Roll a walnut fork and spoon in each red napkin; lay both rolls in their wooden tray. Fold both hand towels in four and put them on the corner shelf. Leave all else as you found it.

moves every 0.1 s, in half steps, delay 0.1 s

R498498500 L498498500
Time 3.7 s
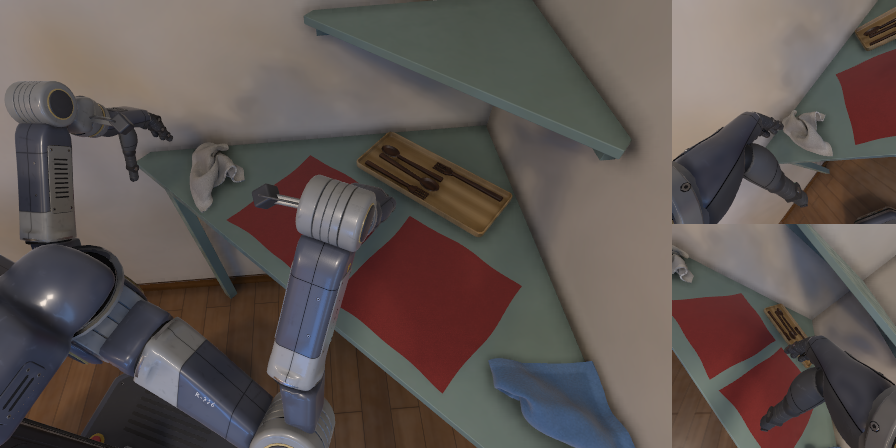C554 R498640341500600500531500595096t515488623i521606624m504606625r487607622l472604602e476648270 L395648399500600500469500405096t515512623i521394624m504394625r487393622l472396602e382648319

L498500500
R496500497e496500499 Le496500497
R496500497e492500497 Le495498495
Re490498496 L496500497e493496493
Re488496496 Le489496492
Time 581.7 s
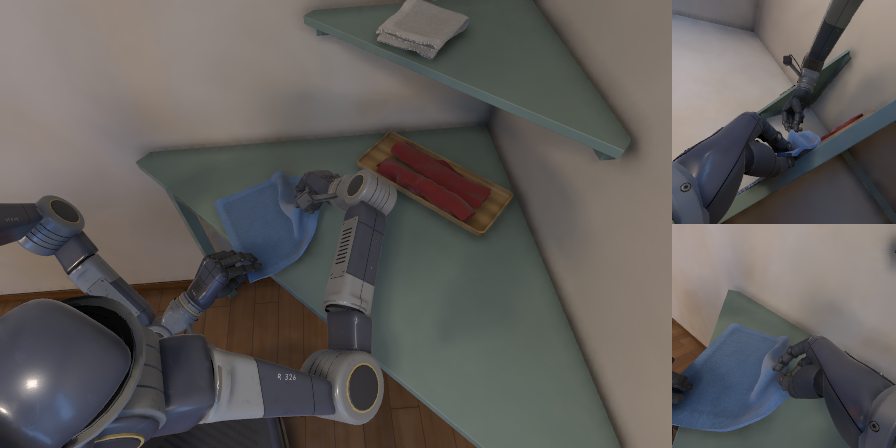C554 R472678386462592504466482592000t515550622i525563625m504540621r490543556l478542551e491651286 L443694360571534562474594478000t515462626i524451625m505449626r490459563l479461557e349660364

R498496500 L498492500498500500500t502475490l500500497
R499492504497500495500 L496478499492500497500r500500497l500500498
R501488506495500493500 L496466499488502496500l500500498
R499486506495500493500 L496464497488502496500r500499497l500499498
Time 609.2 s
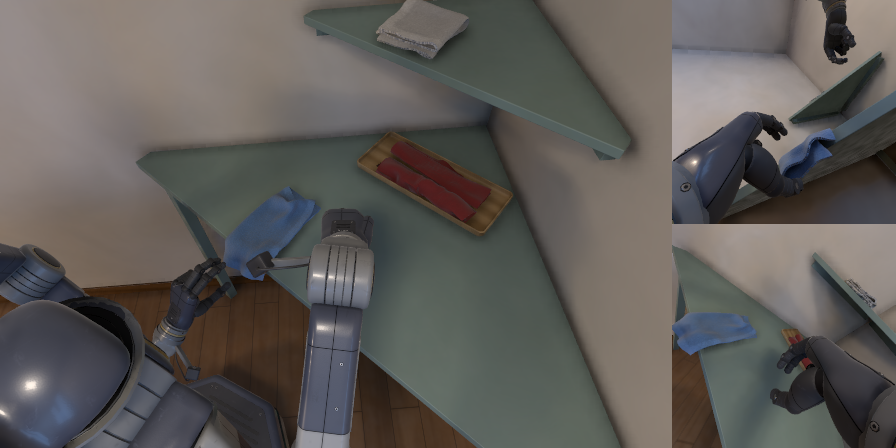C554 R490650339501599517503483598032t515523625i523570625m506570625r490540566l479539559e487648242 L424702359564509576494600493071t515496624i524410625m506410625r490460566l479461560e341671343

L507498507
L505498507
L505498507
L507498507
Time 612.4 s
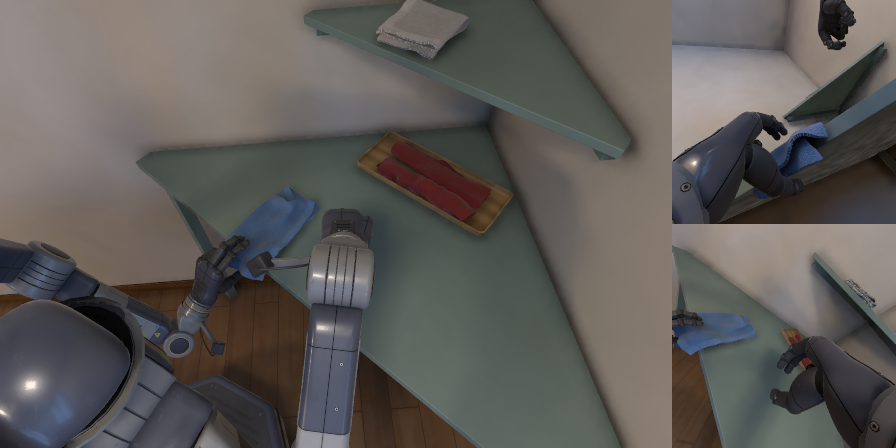C554 R490650339501599517503483598032t515523625i523570625m506570625r490540566l479539559e487648242 L435699370564509576494600493072t515497624i524410625m506410625r490460566l479461560e346670345

L497490495
L495488495
L495488495
L494490497
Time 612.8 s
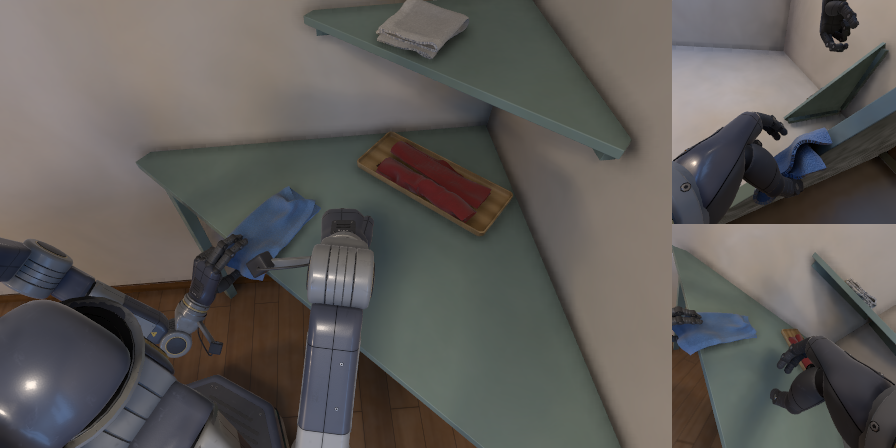C554 R490650339501599517503483598032t515523625i523570625m506570625r490540566l479539559e487648242 L435697370564509576494600493072t515497624i524410625m506410625r490460566l479461560e344670346

L495490495
L495490495
L493488495
L493490495
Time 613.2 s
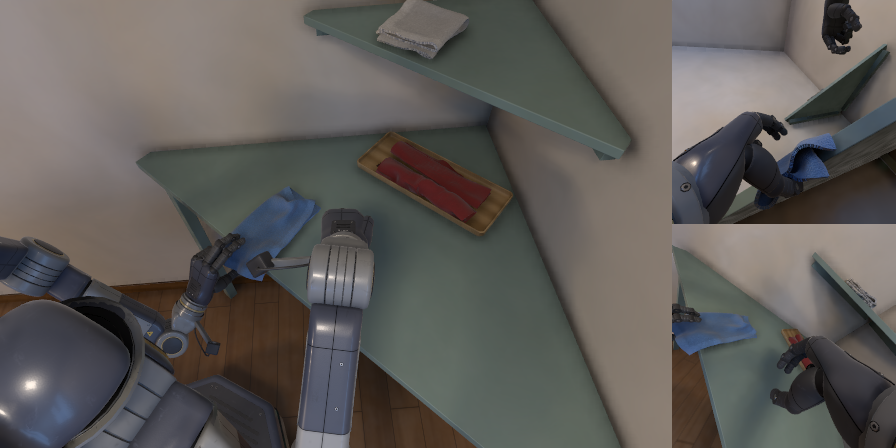C554 R490650339501599517503483598032t515523625i523570625m506570625r490540566l479539559e487648242 L434695369564509576494600493072t515497624i524410625m506410625r490460566l479461560e342669347

L493490495
L493490495
L495492495
hold
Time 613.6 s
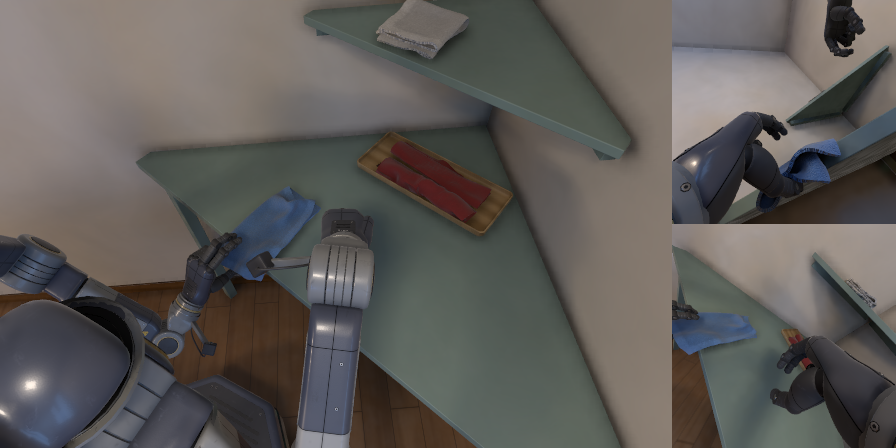C554 R490650339501599517503483598032t515523625i523570625m506570625r490540566l479539559e487648242 L433693368564509576494600493072t515497624i524410625m506410625r490460566l479461560e341669349

hold
Lt500497500i500503500m500503500
Lt500494500i500506500m500505500
Lm500505500
Lt500495500i500506500m500505500
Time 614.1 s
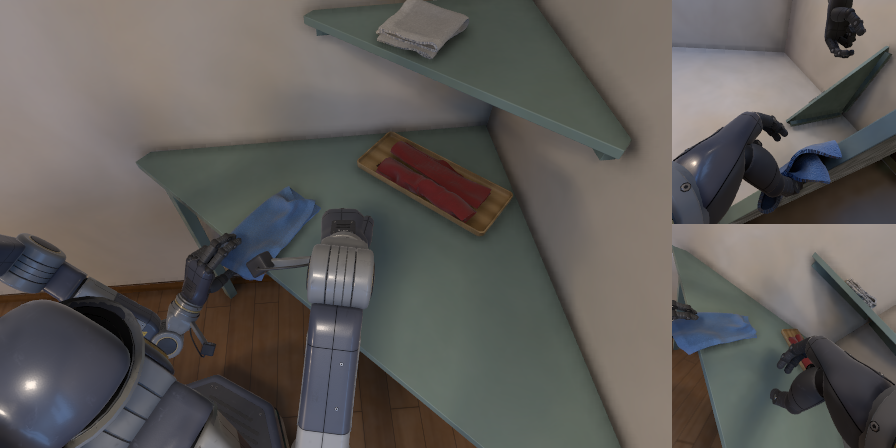C554 R490650339501599517503483598032t515523625i523570625m506570625r490540566l479539559e487648242 L433693368564509576494600493065t515493624i524414625m506413625r490460566l479461560e341669349

Lt500495500i500505500m500505500
Lt500495500i500505500m500505500
Lt500496500i500505500m500505500
Lt500496500i500505500m500505500
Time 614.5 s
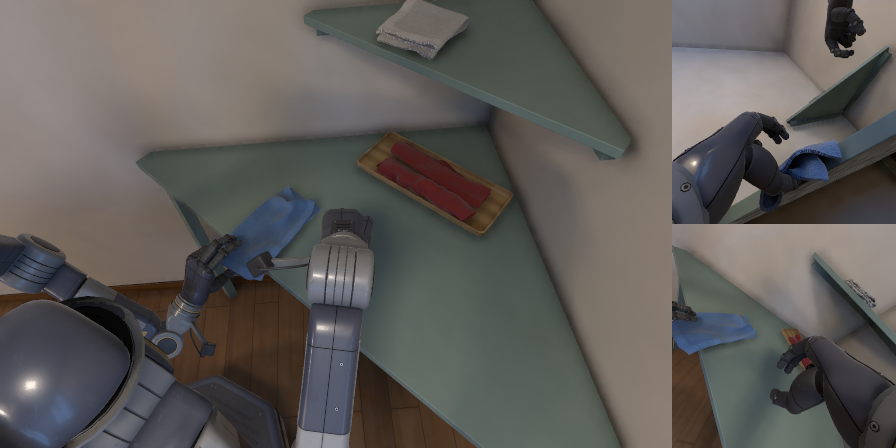C554 R490650339501599517503483598032t515523625i523570625m506570625r490540566l479539559e487648242 L433693368564509576494600493053t515488624i524420625m506419625r490460566l479461560e341669349

Lt500496500i500505500m500505500
Lt500496500i500505500m500505500
Lt500496500i500505500m500505500
Lt500496500i500505500m500505500
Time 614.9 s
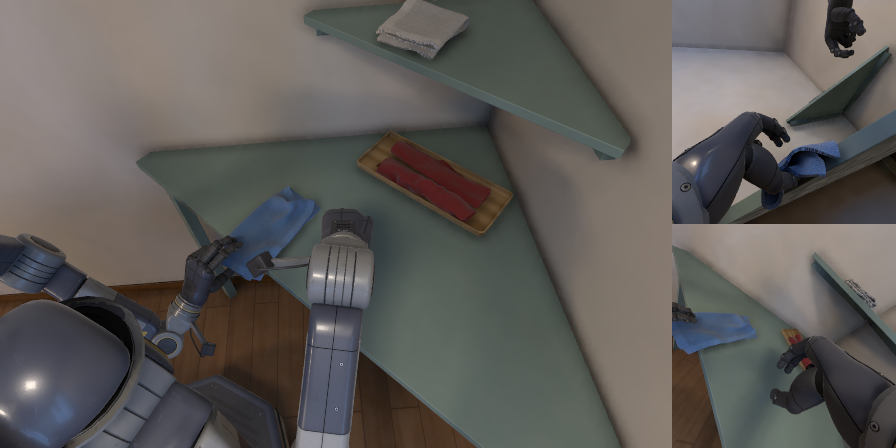C554 R490650339501599517503483598032t515523625i523570625m506570625r490540566l479539559e487648242 L433693368564509576494600493044t515484624i524425625m506424625r490460566l479461560e341669349

Lt500496500i500505500m500505500
Lt500496500i500505500m500505500
Lt500496500i500505500m500505500
Lt500496500i500505500m500505500
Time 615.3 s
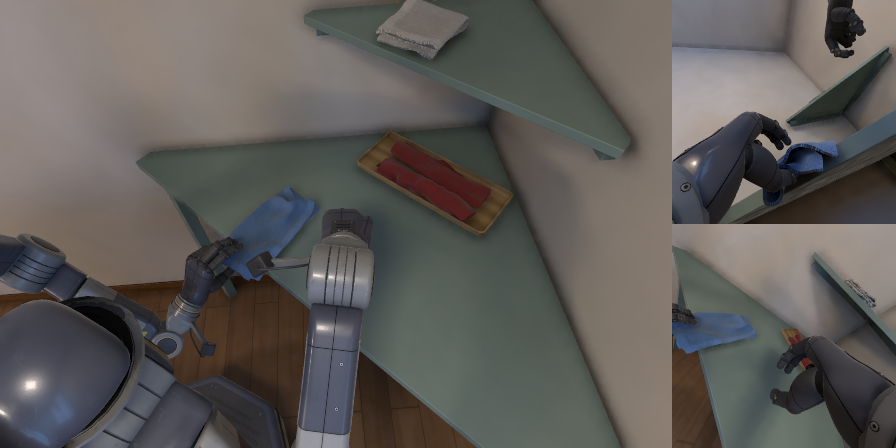C554 R490650339501599517503483598032t515523625i523570625m506570625r490540566l479539559e487648242 L433693368564509576494600493033t515479624i524432625m506431625r490460566l479461560e341669349

Lt500496500i500505500m500505500
Lt500495500i500505500m500505500
Lt500495500i500505500m500505500
Lt500495500i500505500m500505500
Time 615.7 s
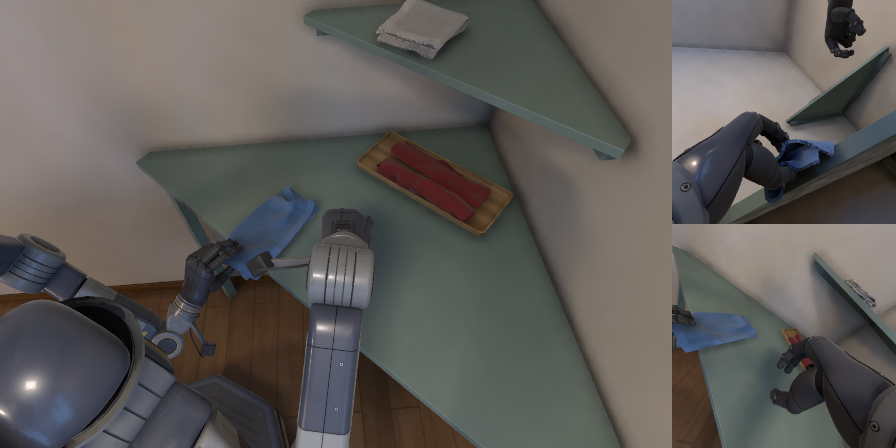C554 R490650339501599517503483598032t515523625i523570625m506570625r490540566l479539559e487648242 L433693368564509576494600493022t515474624i524438625m506437625r490460566l479461560e341669349

Lt500495500i500505500m500505500
Lt499495500i500505500m500505500
Lt499495500i500505500m500505500
Lt500495500i500506500m500505500
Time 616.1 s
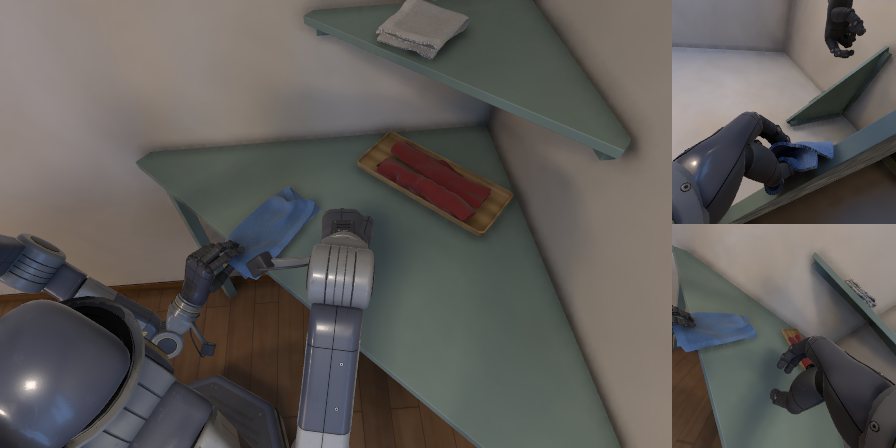C554 R490650339501599517503483598032t515523625i523570625m506570625r490540566l479539559e487648242 L433693368564509576494600493011t515469625i524444626m506443625r490460566l479461560e341669349

Lt500494500i500506500m500505500
Lt500493499i500506499m500506499
Lt500492499i499507498m500506499
Lt500496499m500507499
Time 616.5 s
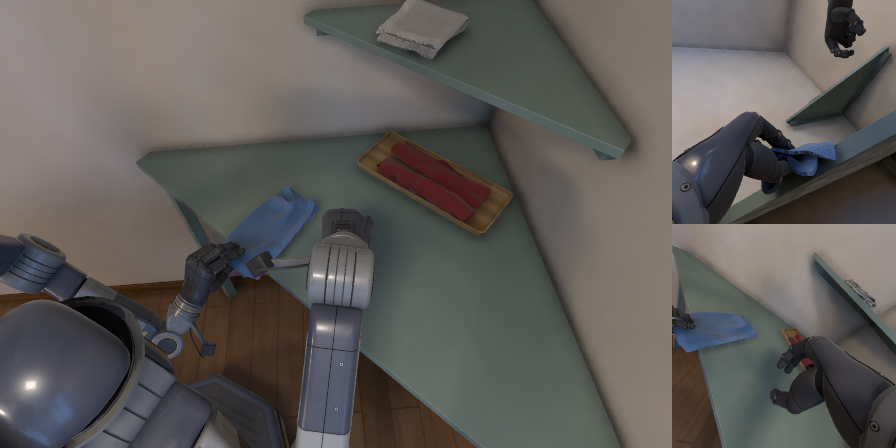C554 R490650339501599517503483598032t515523625i523570625m506570625r490540566l479539559e487648242 L433693368564509576494600493006t515468626i525448626m506447626r490460566l479461560e341669349

Lt500488497m499504498
Lt501480494i497509497m499508496r500500497l500500498
Lt502472490i496512495m498510493
Lr500500497l501500497
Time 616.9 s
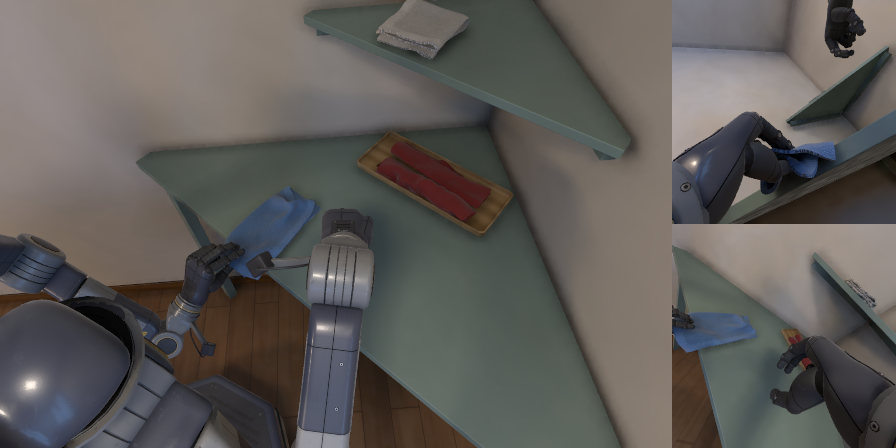C554 R490650339501599517503483598032t515523625i523570625m506570625r490540566l479539559e487648242 L433693368564509576494600493003t515467626i525450626m506449626r490460565l479461559e341669349

L496500497r500500497l501499497
Lr500500497
Lr500500497l500500498
L498500498r500500497l500500498
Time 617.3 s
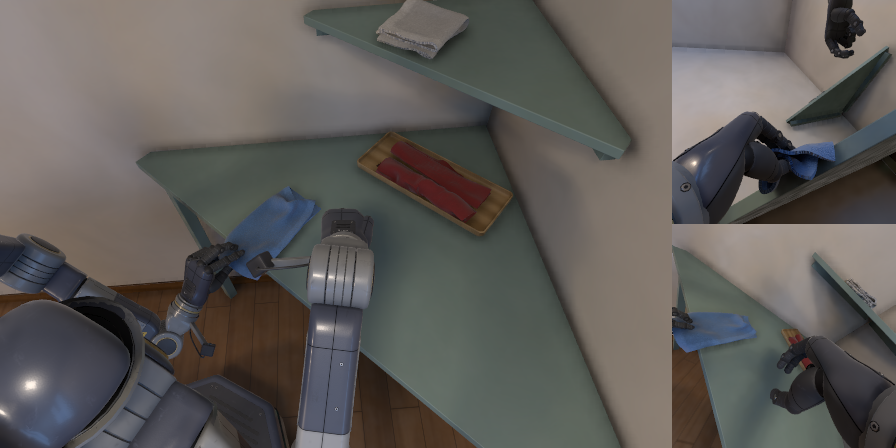C554 R490650339501599517503483598032t515523625i523570625m506570625r490540566l479539559e487648242 L433693367564509576494600493002t514466625i525450626m504449626r490460561l479460556e341669349

Ll500500498
L496500497r500499497l500499498
Ll500499498
L496500499
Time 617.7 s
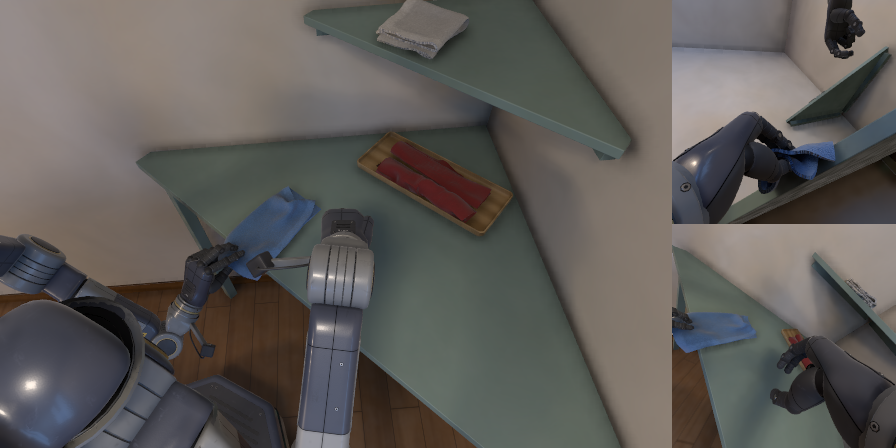C554 R490650339501599517503483598032t515523625i523570625m506570625r490540566l479539559e487648242 L433693367564509576494600493002t514466625i525450626m504449626r490460558l479460553e341669348

Lr500499499l500499499
L496500497l500499499
Lr499498499
hold
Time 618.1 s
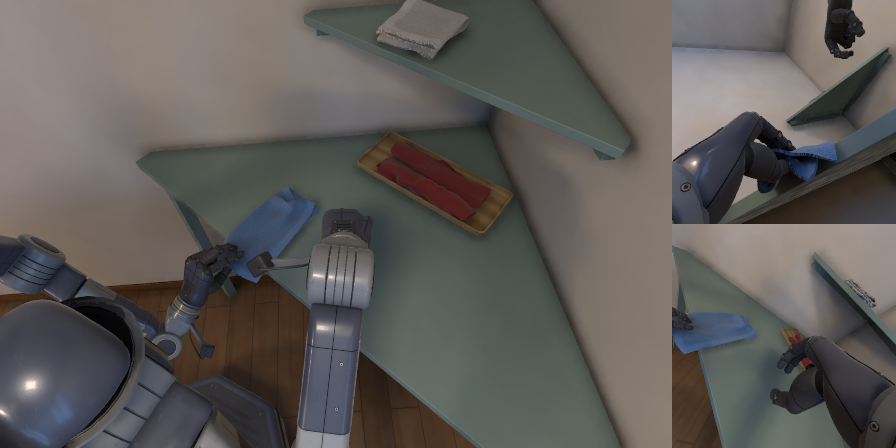C554 R490650339501599517503483598032t515523625i523570625m506570625r490540566l479539559e487648242 L432693367564509576494600493002t514466625i525450626m504449626r490459557l478459551e340669348

L498500500
hold
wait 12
L498490500498500502500
L500480500495500505500
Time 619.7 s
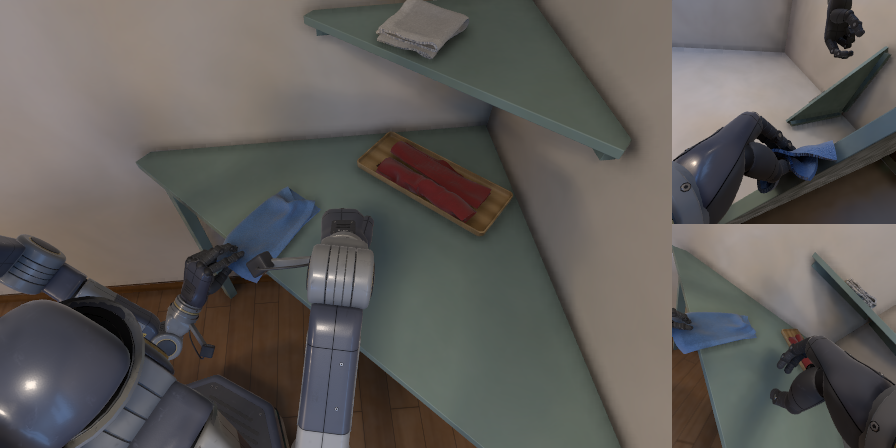C554 R490650339501599517503483598032t515523625i523570625m506570625r490540566l479539559e487648242 L432693367564509576494600493002t514466625i525450626m504449626r490458556l478458551e341669348

L500476502493500507500e479490517
L500474502493500507500e477490517
L500474502493500507500
L500472502493500507500
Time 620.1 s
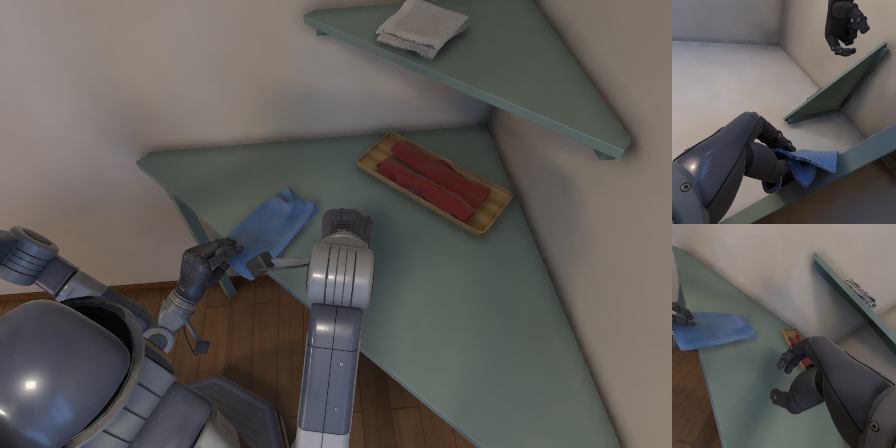C554 R490650339501599517503483598032t515523625i523570625m506570625r490540566l479539559e487648242 L433688367563516576489599488002t514466625i525450626m504449625r490458556l478458551e337667352

L500470502491500505500
L502468502491502505500
L502466502491500507500
L503462505491500509500
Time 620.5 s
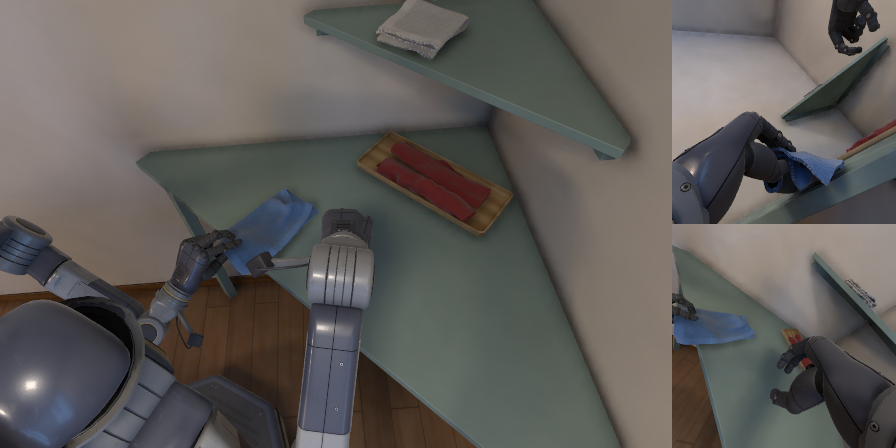C554 R490650339501599517503483598032t515523625i523570625m506570625r490540566l479539559e487648242 L433682368563524574484597481002t514466625i525451625m504449625r490458556l478458551e333664356

L503458507490500511500
L505456507488500510500
L505454507489500508500
L505452507491500509500
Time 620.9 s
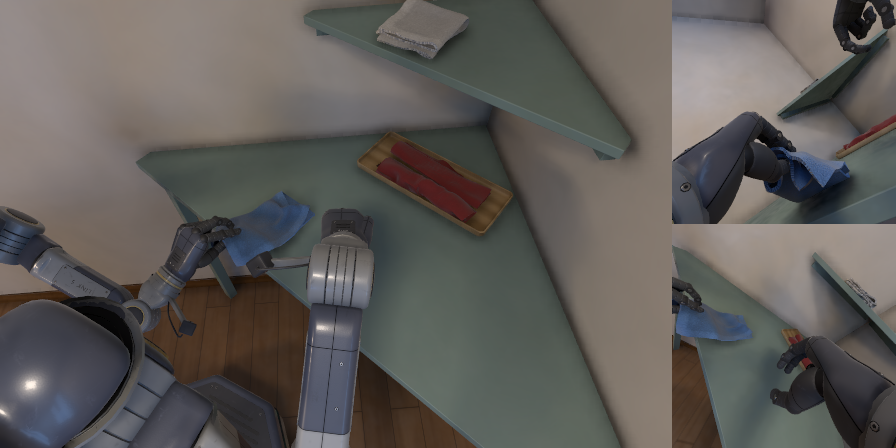C554 R490650339501599517503483598032t515523625i523570625m506570625r490540566l479539559e487648242 L435674369560535571477593473002t514467625i525451625m504449625r490458556l478458551e330661360

L503454507491500509500
L503454507489500508500e488498498
L503454505489500508500
L502456502491500509500
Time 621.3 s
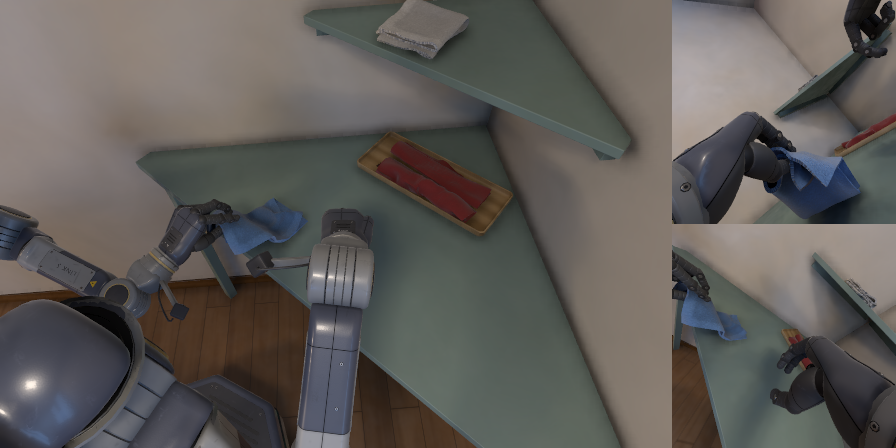C554 R490650339501599517503483598032t515523625i523570625m506570625r490540566l479539559e487648242 L436665371558544569471590467002t514467625i525451625m504449625r490458556l478458551e327660361

L498458500491500507500
L496458497491500507500
L496458497491500507500
L497456495493500507500
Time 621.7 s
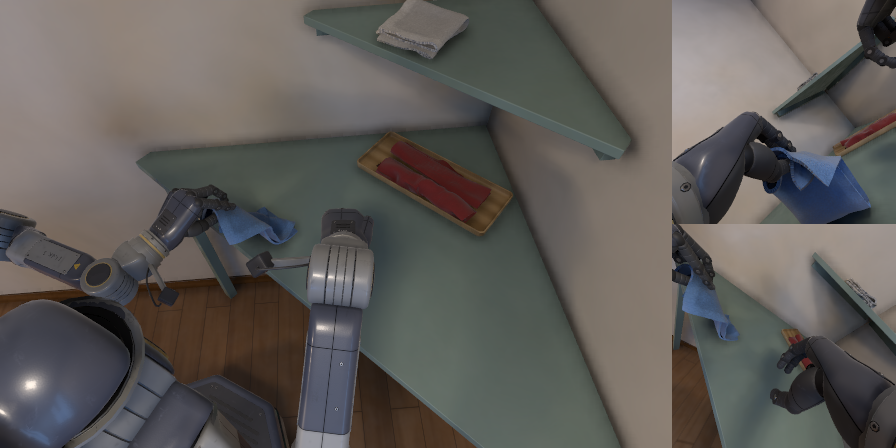C554 R490650339501599517503483598032t515523625i523570625m506570625r490540566l479539559e487648242 L436655371554554564465584459002t514467625i525451625m504450625r490458556l478458551e327660360

L497456495493500507500
L495458495493500505500
L493460495493500505500
L493462495493500507500
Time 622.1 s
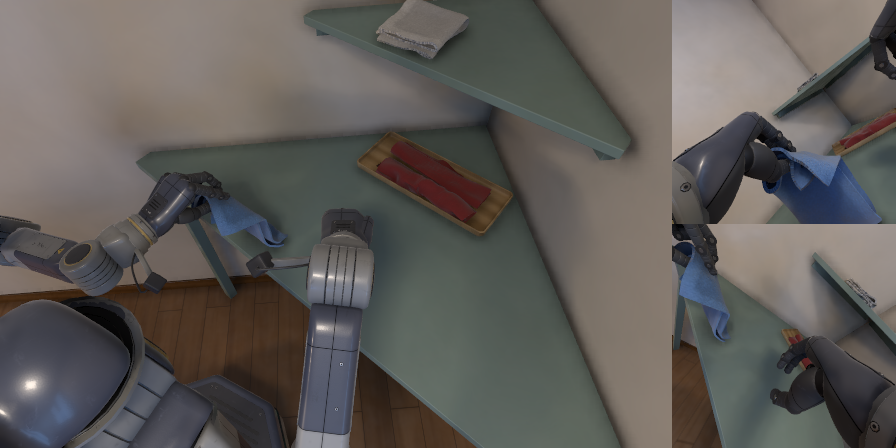C554 R490650339501599517503483598032t515523625i523570625m506570625r490540566l479539559e487648242 L435646370552560561461580454002t514467625i525451625m504450625r490458556l478458551e329662358

L493466495491500507500
L493472493491500507500
L493478493493500507500
L491484491493500505500
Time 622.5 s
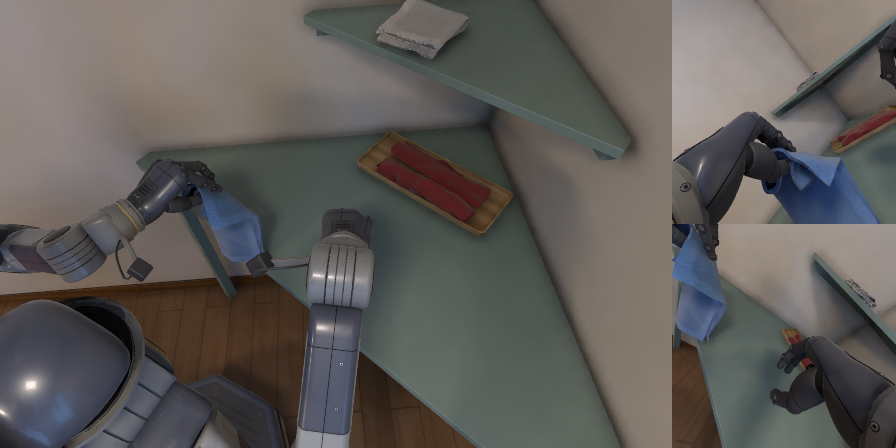C554 R490650339501599517503483598032t515523625i523570625m506570625r490540566l479539559e487648242 L434640369548566557457575450002t514467625i525451625m504450625r490458556l478458551e335665355

L491490491495500503500
L489494490
L487496490
L486496488
